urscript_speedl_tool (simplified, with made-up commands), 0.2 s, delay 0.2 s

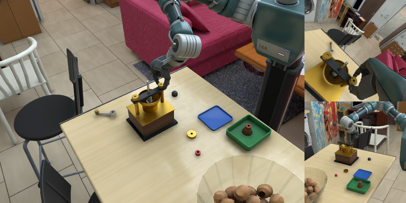R -10 625 781, 0 100 1, -68 -1 73, 11, tips 15 29 124, 15 65 126, 7 44 64, -10 42 57, -22 41 51. Camera 796, -5 67 74, 100 7 0

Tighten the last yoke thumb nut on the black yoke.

speedl(in_tool([0.002, 0.002, 0.000, 0.03, 0.00, -1.80]), a=5)
rq_move(207)
set_thumb([0.000, -0.027, 0.000])
set_index([-0.002, 0.027, 0.000])
set_middle([0.000, -0.005, 0.009])
set_ring([0.002, -0.003, 0.012])
set_little([0.004, 0.000, 0.005])
